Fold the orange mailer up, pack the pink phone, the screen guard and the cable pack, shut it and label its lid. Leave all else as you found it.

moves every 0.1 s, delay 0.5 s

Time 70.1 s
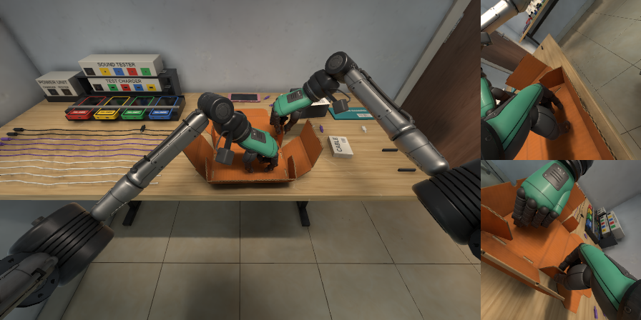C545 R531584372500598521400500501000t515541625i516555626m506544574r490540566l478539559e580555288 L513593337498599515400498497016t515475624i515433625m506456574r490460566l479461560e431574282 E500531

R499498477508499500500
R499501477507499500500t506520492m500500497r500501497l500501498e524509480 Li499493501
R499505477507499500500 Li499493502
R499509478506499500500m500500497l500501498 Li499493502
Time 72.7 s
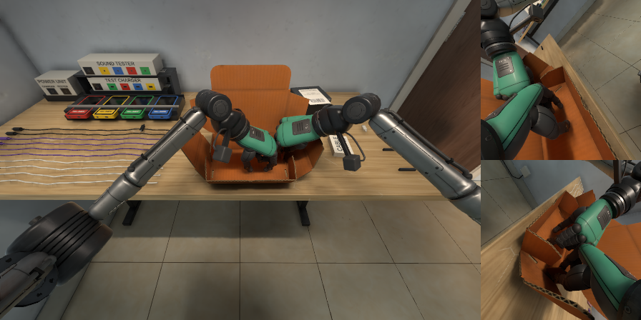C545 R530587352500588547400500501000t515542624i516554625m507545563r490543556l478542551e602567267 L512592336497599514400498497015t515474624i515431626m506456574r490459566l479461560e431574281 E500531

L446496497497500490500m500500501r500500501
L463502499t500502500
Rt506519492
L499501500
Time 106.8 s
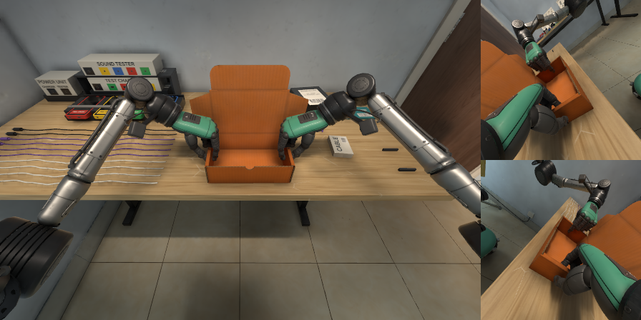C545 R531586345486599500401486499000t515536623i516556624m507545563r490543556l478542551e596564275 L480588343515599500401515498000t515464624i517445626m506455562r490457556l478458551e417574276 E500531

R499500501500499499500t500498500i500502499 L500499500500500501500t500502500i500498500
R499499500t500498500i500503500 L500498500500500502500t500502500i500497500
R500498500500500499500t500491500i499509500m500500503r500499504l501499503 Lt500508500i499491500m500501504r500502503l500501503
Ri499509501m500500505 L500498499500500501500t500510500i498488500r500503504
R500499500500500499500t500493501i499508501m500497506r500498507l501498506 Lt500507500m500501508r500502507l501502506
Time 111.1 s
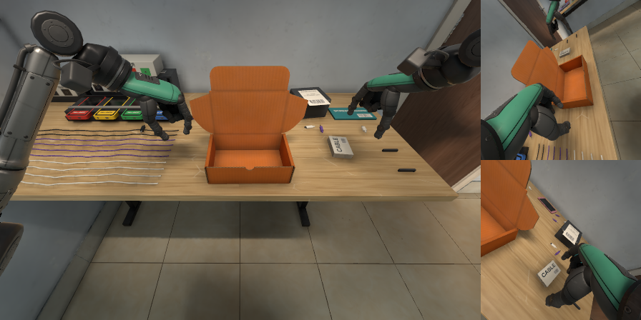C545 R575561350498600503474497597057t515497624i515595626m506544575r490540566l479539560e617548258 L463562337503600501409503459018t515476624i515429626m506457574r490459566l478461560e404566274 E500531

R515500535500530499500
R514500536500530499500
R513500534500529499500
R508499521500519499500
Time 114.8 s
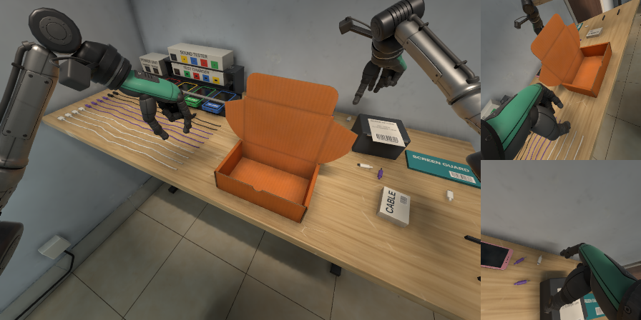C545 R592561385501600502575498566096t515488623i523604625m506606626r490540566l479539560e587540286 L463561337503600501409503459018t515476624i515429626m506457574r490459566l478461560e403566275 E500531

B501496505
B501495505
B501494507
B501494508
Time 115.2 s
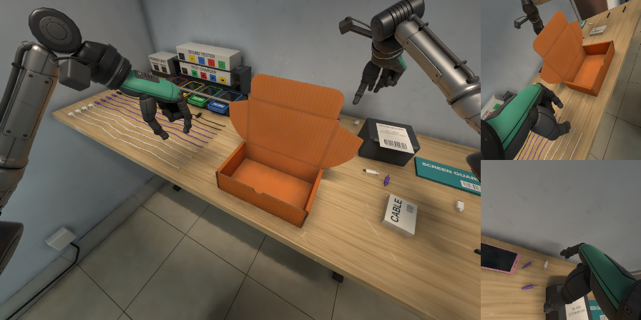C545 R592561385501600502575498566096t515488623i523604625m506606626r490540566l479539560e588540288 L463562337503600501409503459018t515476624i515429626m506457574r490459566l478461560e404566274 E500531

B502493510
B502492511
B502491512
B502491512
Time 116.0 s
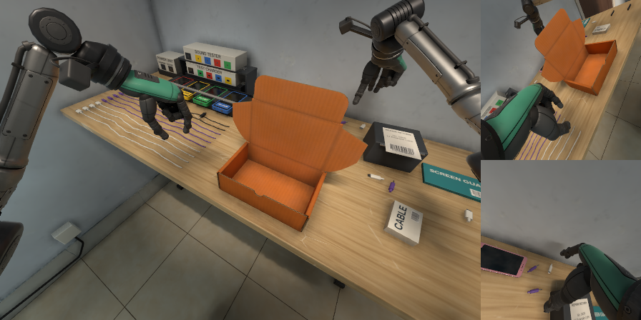C545 R592561385501600502575498566096t515488623i523604625m506606626r490540566l479539560e588540287 L463562337503600501409503459018t515476624i515429626m506457574r490459566l478461560e404566274 E500531

B502489514
B503490514
B503489514
B503489514
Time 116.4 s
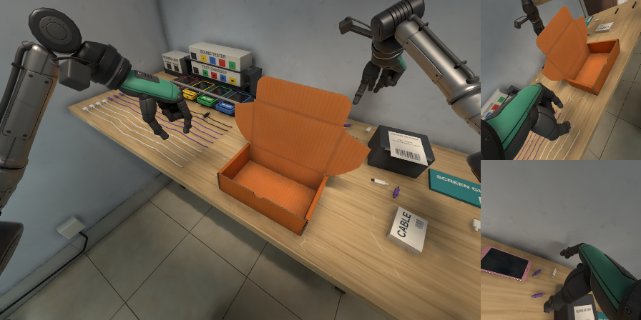C545 R592561386501600502575498566096t515488623i523604625m506606626r490540566l479539560e588540287 L463561337503600501409503459018t515476624i515429626m506457574r490459566l478461560e404566274 E500531

B502490514
B502491513
B502491512
B502491511
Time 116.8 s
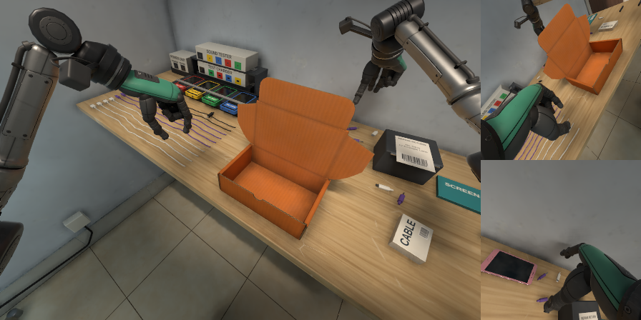C545 R592561386501600502575498566096t515488623i523604625m506606626r490540566l479539560e588540288 L463561337503600502409503459018t515476624i515429626m506457574r490459566l478461560e404566274 E500531

B502491511
B502492510
B502494509
B501495507
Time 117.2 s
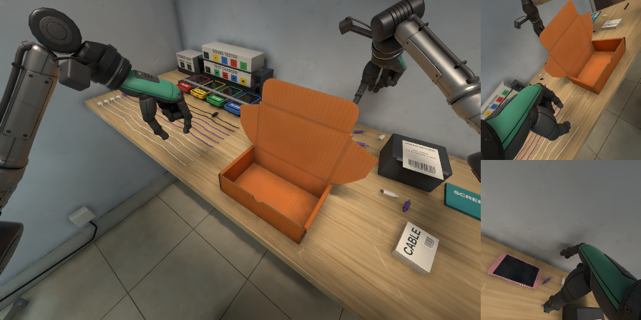C545 R592561386501600502575498566096t515488623i523604625m506606626r490540566l479539560e588540287 L463561337503600502409503459018t515476624i515429626m506457574r490459566l478461560e404566274 E500531

B501495506
B501496505
hold
B500499502
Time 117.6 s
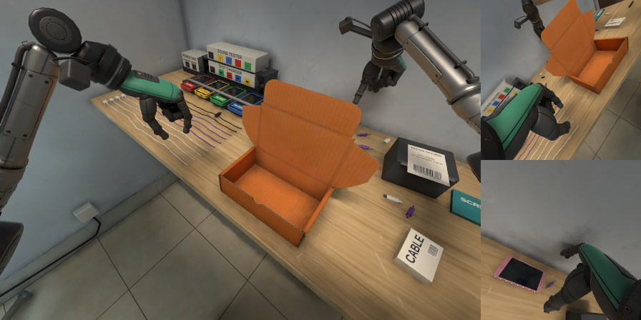C545 R592561385501600502575498566096t515488623i523604625m506606626r490540566l479539560e588540287 L463561337503600501409503459018t515476624i515429626m506457574r490459566l478461560e404566274 E500531

hold
B500499501
B501498501
B501497503
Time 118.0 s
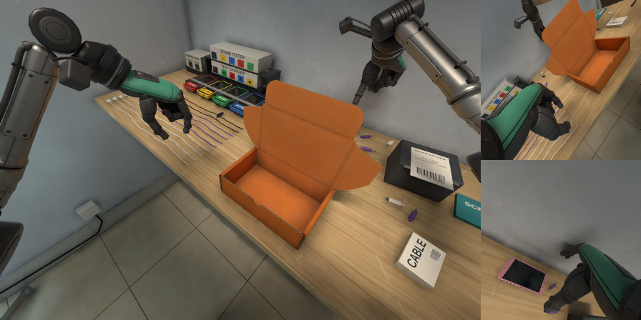C545 R592561386501600502575498566096t515488623i523604625m506606626r490540566l479539560e588540287 L463561337503600502409503459018t515476624i515429626m506457574r490459566l478461560e404566274 E500531

B501496505
B501496506
B501496506
B501495506
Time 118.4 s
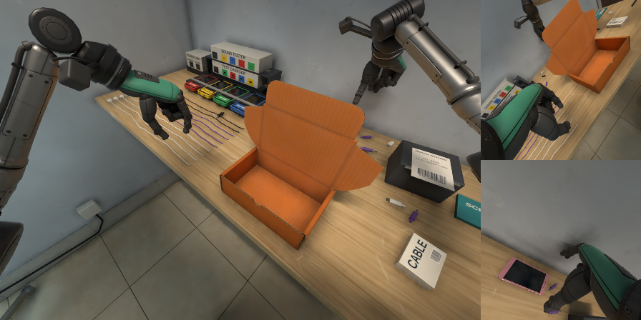C545 R592561386501600502575498566096t515488623i523604625m506606626r490540566l479539560e588540288 L463561337503600502409503459018t515476624i515429626m506457574r490459566l478461560e404566274 E500531

B501495506
B501495507
B501496506
B501496505
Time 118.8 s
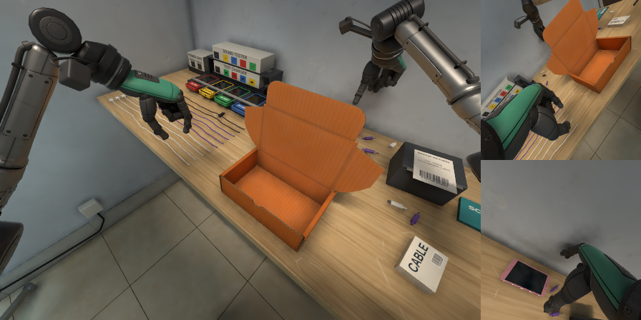C545 R592561386501600502575498566096t515488623i523604625m506606626r490540566l479539560e588540287 L463561337503600501409503459018t515476624i515429626m506457574r490459566l478461560e404566274 E500531

Rm500501499 B501497504
hold
hold
Rm501504499
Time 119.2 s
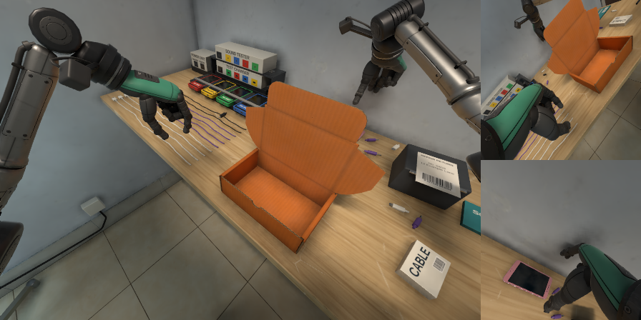C545 R592561385501600502575498566096t515488623i523604625m506606626r490540566l479539560e588540288 L463561337503600501409503459018t515476624i515429626m506457574r490459566l478461560e404566274 E500531

hold
Rm501504499
Rm501505499
hold
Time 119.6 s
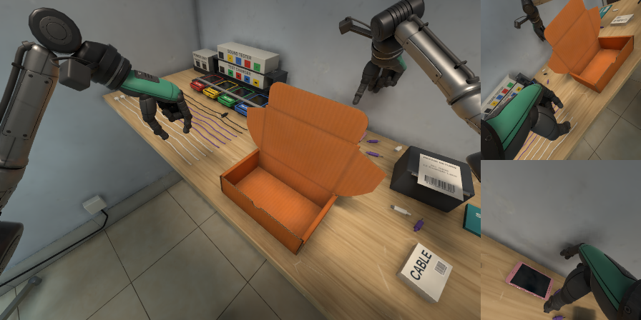C545 R592561385501600502575498566096t515488623i523604625m506604625r490540566l479539560e588540288 L463561337503600501409503459018t515476624i515429626m506457574r490459566l478461560e404566274 E500531

hold
R500500500m501505499
hold
Rm501505499
Rm501505499
hold
hold
hold
hold
hold
hold
R500500500500500500500
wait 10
Rm501503498
hold
hold
hold
Rm500504500
hold
hold
hold
hold
hold
hold
Rm500503499
Rm500502499
hold
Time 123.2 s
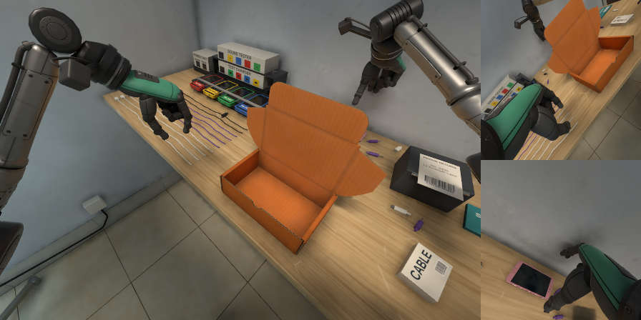C545 R592561385501600502575498566096t515488623i523604625m506607625r490540566l479539560e589541288 L463561337503600502409503459018t515476624i515429626m506457574r490459566l478461560e404566274 E500531

hold
Rm501503500
hold
hold
hold
hold
hold
hold
hold
Rm500502499
hold
hold
hold
hold
hold
hold
hold
hold
hold
hold
hold
hold
hold
Rm501503499
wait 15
Rm500503500
hold
hold
hold
hold
hold
hold
Rm501502499
hold
hold
hold
hold
R498517504500499500500t500506501i500499500m500500499
R496534508500497500500t500509502i500495501m500493500
R495544510499497500500t500508501i500496500m500495500
R495540509499497500500i501500499m500495500
R497525506m500496500
R500510502i501504498
Rt500501500i500508498m500501500
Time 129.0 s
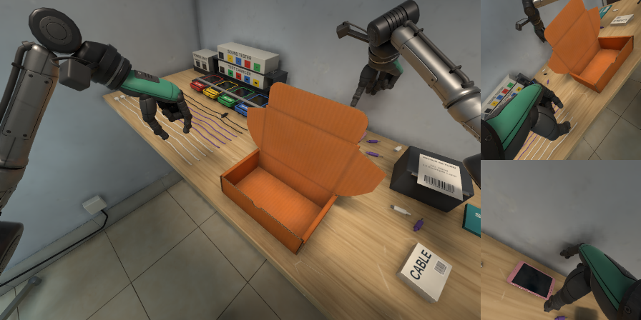C545 R591566386501600502575498567096t515491624i523602626m506605625r490540566l479539560e588541288 L463561337503600502409503459018t515476624i515429626m506457574r490459566l478461560e404566274 E500531

R501501500t500506501i500505499m500499500r500500499l500500499
R500503500t501511501i500502500m500496500r500500497l500500497
R501514500t501512501i500497501m500495500
R500525500500501500500i500496501m500496500r500500497l501500497
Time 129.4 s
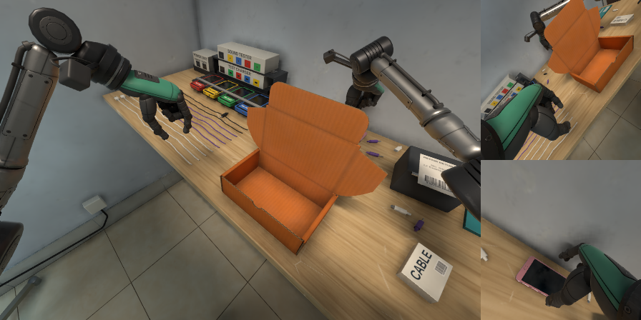C545 R590578389502600502572497569083t515497624i523595627m506596626r490540566l479539560e586547288 L464561337503600502409503459018t515476624i515429626m506457574r490459566l478461560e405566274 E500531

R500526500t500491499i500497499m500504500r500500502l500500502
R500522500500501500500r500500502l500500502
R500517500i500501498
R500516500m500503499r500500502l500500501
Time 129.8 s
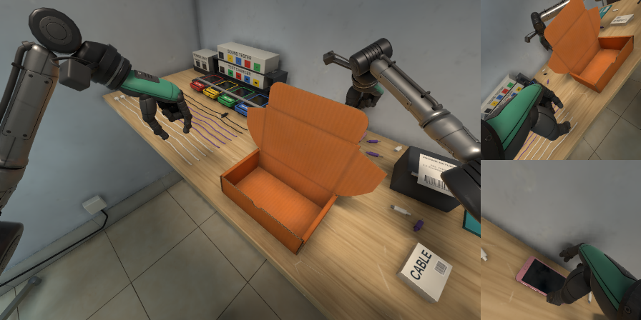C545 R590579389502600502572497569080t515502625i523600626m506594626r490540565l479539559e586547288 L463561337503600502409503459018t515476624i515429626m506457574r490459566l478461560e404566274 E500531

R500510500
hold
hold
R501502500t500503500i500497500m500498500
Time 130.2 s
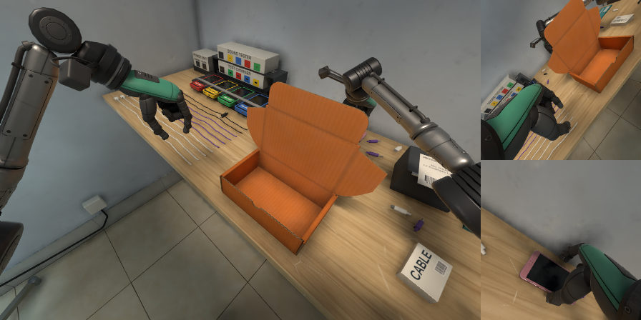C545 R590590389502600502573497568080t515500625i523594626m506595626r490540565l479539558e585551287 L463561337503600502409503459018t515476624i515429626m506457574r490459566l478461560e404566274 E500531

R500501501t500505500i500494500m500495500
hold
Rt500506500i500494500m500495500
Rt500507500i500494500m500495500
Ri500494500m500495500
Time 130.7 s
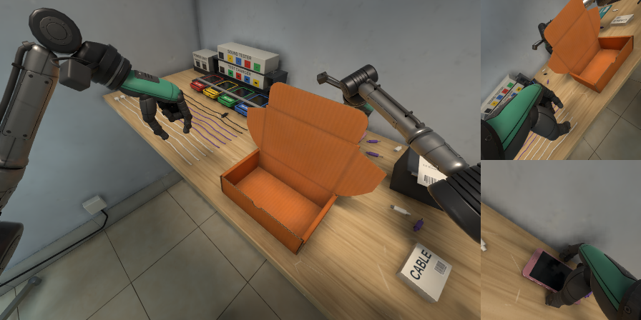C545 R589593390502600502573498568083t515498624i523596625m506595625r490540566l478539559e584553287 L463561337503600502409503459018t515476624i515429626m506457574r490459566l478461560e404566274 E500531

Rt500507500i500494500m500495500
Rt500507500i500495500m500495500
Rt500503501i501500500m500495500
Rt501507501i500498500m500499500r500500499
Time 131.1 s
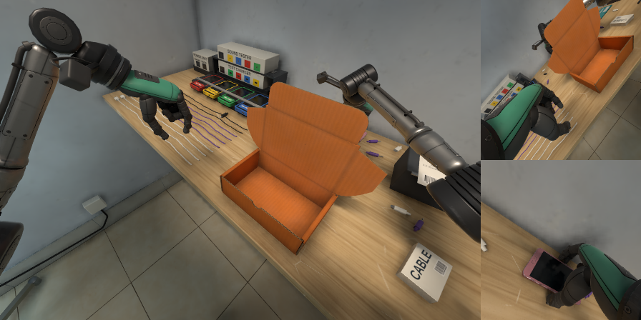C545 R589593390501600501573498568076t515500624i523590625m506590625r490540566l478539559e584552287 L463562337503600501409503459018t515476624i515429626m506457574r490459566l478461560e404566274 E500531

Rt501513500i500495500m500497499r500500498l501500498
Rt501519500i499492500m500494499r500500497
Rr500500497l501500497
R501501500i499492500m500493499r500500497
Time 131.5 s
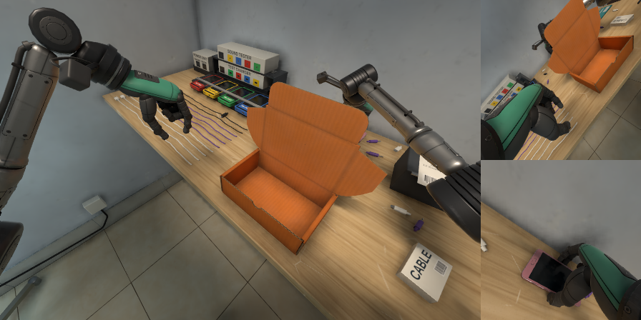C545 R589593390501600501573498568067t515502624i524585625m506584626r490540566l478539559e584552287 L463561337503600502409503459018t515476624i515429626m506457574r490459566l478461560e404566274 E500531

R501500500r500500497l501500498 L497500499500499500500
R501496500r500500497l500500498 L478498492500496500500
R501489499r500500497l500500498 L458496484499492501500
R499472496 L446495479499490501500
R498455492r500501497l500501498e511485499 L444495478499489501500
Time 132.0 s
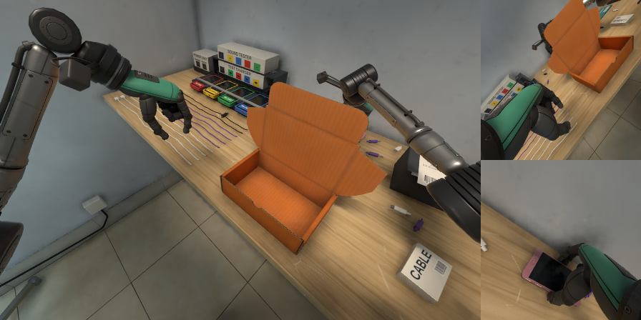C545 R589592390501600501573498568065t515504624i524584625m506585625r490540563l479539557e584552287 L463561337503600502409503459018t515476624i515429626m506457574r490459566l478461560e404566274 E500531

R498447485e517484496 L445495479499489501500
R498447478e519487493 L445495479499490501500
R498450473t501513498i500492499m500492499r500501499l500501498e519490491 L445496479499490501500
R498453473t500510498i500491499m500491499e517489492 L449495480499490501500
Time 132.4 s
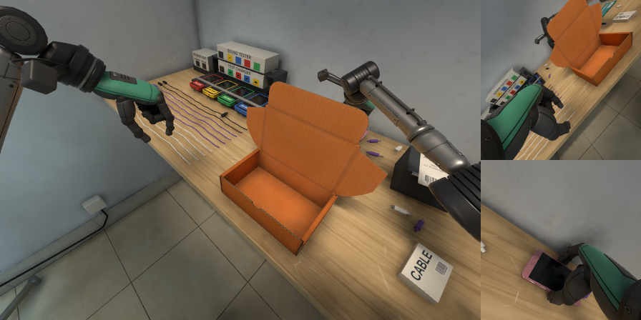C545 R589591389502600501573498568065t515505624i523584626m506585625r490539560l479539554e584552287 L455561333502600501412503453018t515476624i515429626m506457574r490459566l478461560e399566268 E500531

R499471482t499500500i501497500m500498501r500500509l500499508 L468497487499494501500e488494478
Rt499499501i501497500m500498501 L488499496
Rt499499502i501497501m500498502
R500502501t500502501
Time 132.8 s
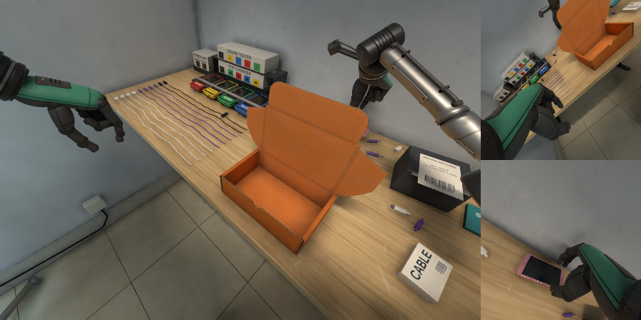C545 R588569383502600502573497568042t516520624i523576625m506578624r490540558l479540552e590547285 L429559324501600501421502439018t515476624i515429626m506457574r490459566l478461560e387565254 E500531

Rt500504500i500496500m500495500
Rt500506500i500495500m500494500
Ri500495500m500494500
Rt500504500i500495500m500495500
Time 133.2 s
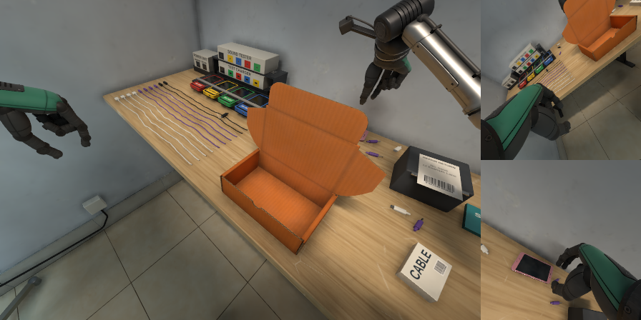C545 R588559377502600502573497568032t515524624i524570625m506573625r491540565l478539559e595544283 L418558320501600500425501433018t515476624i515429626m506457574r490459566l478461560e382563244 E500531

Rt500505500i500495500m500494500
Rt500505500i500495500m500494500
Rt500505500i500495500m500494500
Rt500505500i500494500m500494500
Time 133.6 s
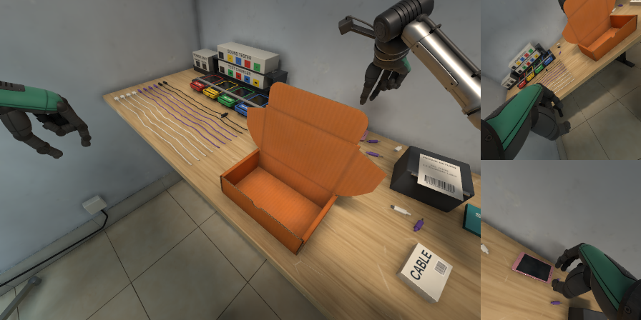C545 R588559377502600501573498568022t515529625i524565625m506566626r490540566l478540560e595544283 L418558320500600500425500433018t515476624i515429626m506457574r490459566l478461560e381563244 E500531

Rt500505500i500494500m500494500
R501500504500499500500t500497500i500504500m500504500
R505502520500494500500t500489499i500513500m500511499
R508507533500489500500t500484499i500515500m500517499
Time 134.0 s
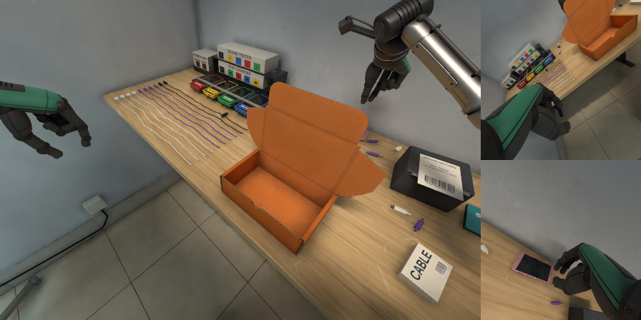C545 R588559377502600501573498568011t515534625i524559626m506560626r490540566l478540560e595544283 L418558320500600500425500433018t515476624i515429626m506457574r490459566l478461560e381563244 E500531

R508520531500490500500t500482500i500519500m500518500
R505534521501493500500t500481500i500518499m500518500
R503543510t500481500i500519499m500518500
R502542502t500481500i500518500m500518500
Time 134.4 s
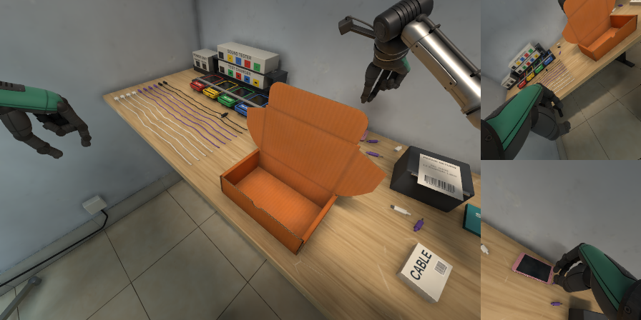C545 R588559377502600501573498568001t515538625i524554626m506555626r490540566l478540560e595544283 L418558320500600500425500433018t515476624i515429626m506457574r490459566l478461560e381563244 E500531

R501527500t500486500i500513500m500516500
R503512501500500500500m500514499
Rm500512499
hold
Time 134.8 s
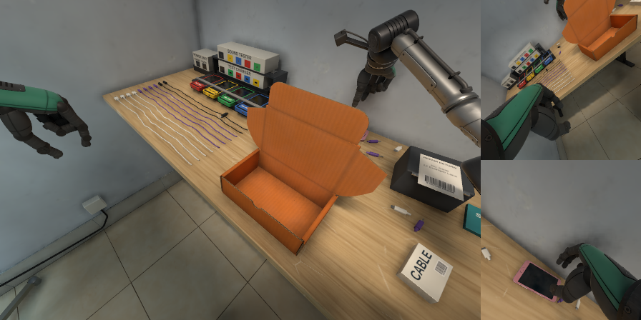C545 R591567389501600501564498577043t515518624i524576626m506576625r490540566l478540560e589543287 L418558320500600500425500433018t515476624i515429626m506457574r490459566l478461560e382563244 E500531

R505505502m501511498
R507517502
R509530503498501501500m501510497
R510535503
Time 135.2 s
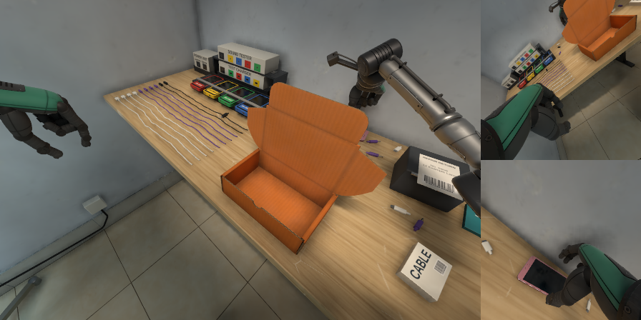C545 R591578390502600503563496578079t515499624i524594625m506591626r490540566l478540560e589548286 L418558320500600500425500433018t515476624i515429626m506457574r490459566l478461560e382563245 E500531

R510531503
R510527503m499509498
R510524503m498509498
R510517503
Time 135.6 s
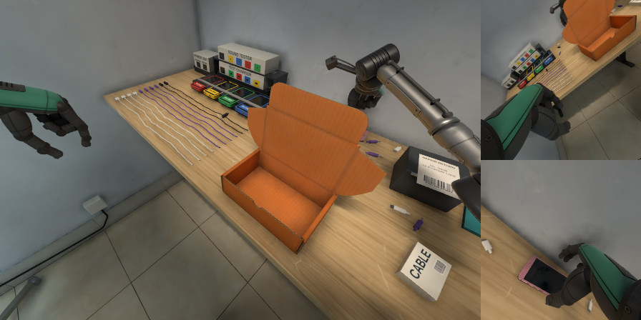C545 R591580390503600504563495578081t515498624i524594625m507595626r490540566l478540560e590550286 L418558320500600500425501433018t515476624i515429626m506457574r490459566l478461560e382563245 E500531

hold
Rm498509497
hold
R511505502t500498500i499503500m497512497
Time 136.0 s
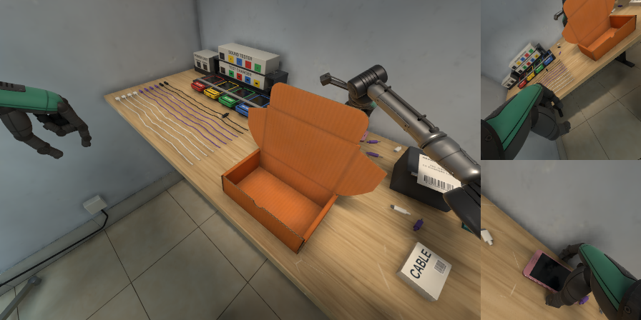C545 R591591390505600506563493577081t515498624i524594625m508595626r490540566l478540560e590554285 L418558320501600500425501433018t515476624i515429626m506457574r490459566l478461560e382563245 E500531

R511492502t500495500i499505500m497516497e500487505
R512478503496502504500m497516497
R511465503t500498500i500502500m497516497
R510460503m497520495
R510471503m498522494
Rm498522493
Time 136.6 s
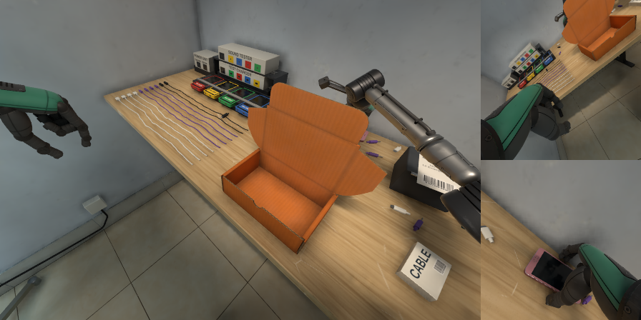C545 R591592390505600505563493577081t515498624i524595625m507594625r490540566l478540560e589555285 L418558320501600500425501433018t515476624i515429626m506457574r490459566l478461560e382563245 E500531

Rm499522493
Rm499523492
R510498504t500504500i500496500m501509497
R510509504t500504501i500497501m501503499r500500499l500500499
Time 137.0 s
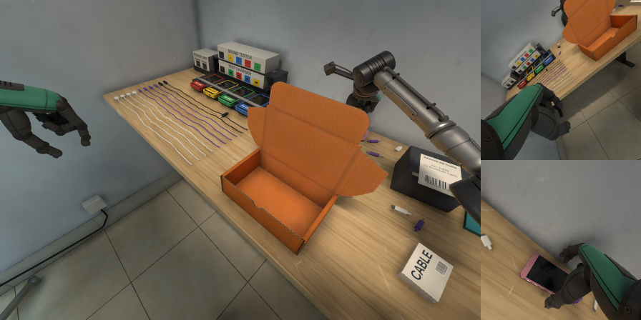C545 R591583389502600502564497577087t515494624i523599625m506593627r490540566l478540560e590550286 L418558320500600500425500433018t515476624i515429626m506457574r490459566l478461560e382563245 E500531

R510520504t500509501i500495501m501498499r500500498l501500498
R510529503498501501500t500514501i500493501m501496499r500500497l501500497
R508530503t500514501i500492501m500496499r500500497
R507526503t500495499i500501499m500509499r500500502l500500501
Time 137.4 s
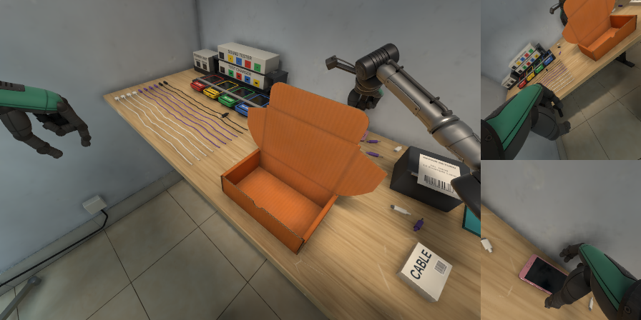C545 R591581389502600502564497577088t515494624i523599625m505595626r490540566l478540560e590549286 L418558320500600500425500433018t515476624i515429626m506457574r490459566l478461560e382563245 E500531

R506522501r500500502
R507515501m500515500
Rm499515498
Rm499515498
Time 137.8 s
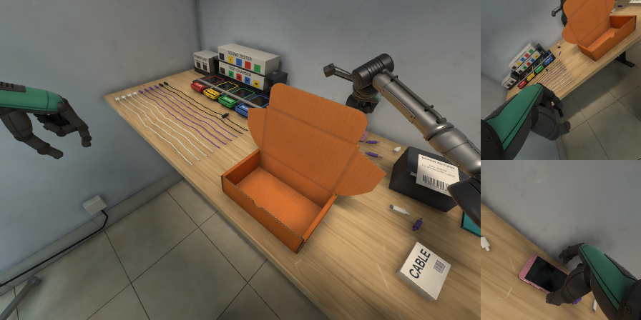C545 R591584390503600505564494576076t515501625i523595626m506589626r490540565l479540559e590552286 L418558320501600500425501433018t515476624i515429626m506457574r490459566l478461560e382563245 E500531

Rm499515497
R508504502t500496499i500502500m499517496
R508492502t500492499i500505500m499520495
R509477503t500491499i500504500m499521495
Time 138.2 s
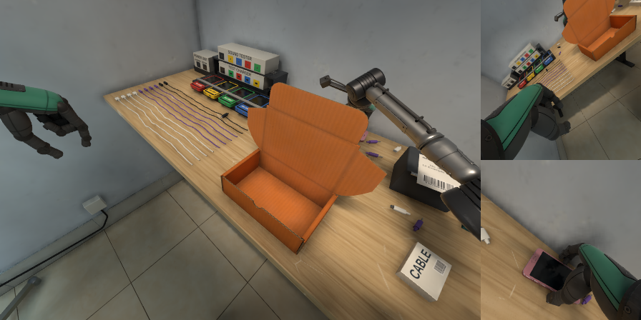C545 R591592390504600505565494576075t515501625i523594625m507588626r491540566l479540559e589554285 L418558320501600500425501433018t515476624i515429626m506457574r490459566l478461560e382563245 E500531

R509463504t500496500m499521495
R509458503t500500501m499522494
R510472503t500502501m499522493
Rm499522492
hold
